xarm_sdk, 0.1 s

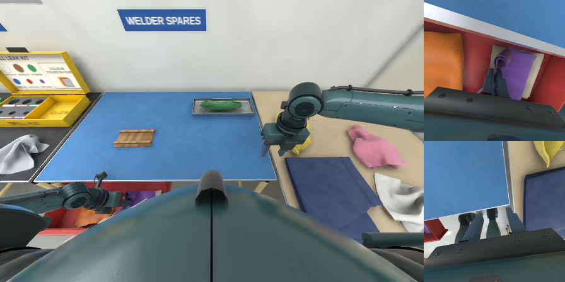R 370 -205 937, 0 0 -100, 3 -100 0, 50. L 268 361 706, 14 -21 -97, 0 -98 21, 5. Base. Head 0 52. Camera 105 0 1335, 62 0 -78, 0 -100 0
right.set_servo_cartesian([369.7, -204.7, 937.3, -180.0, -0.2, 1.8])
right.set_gripper_position(387)
left.set_servo_cartesian([268.3, 361.2, 705.6, 167.7, -8.0, 1.7])
left.set_gripper_position(35)
base.move(0.0, 0.0, 0.0)
head.move(-0.1, 51.7)

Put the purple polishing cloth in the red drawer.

right.set_servo_cartesian([369.8, -204.7, 937.3, -180.0, -0.2, 1.8])
left.set_servo_cartesian([268.3, 361.9, 704.7, 169.2, -8.1, 1.5])
left.set_gripper_position(151)
base.move(0.1, 0.0, 0.0)
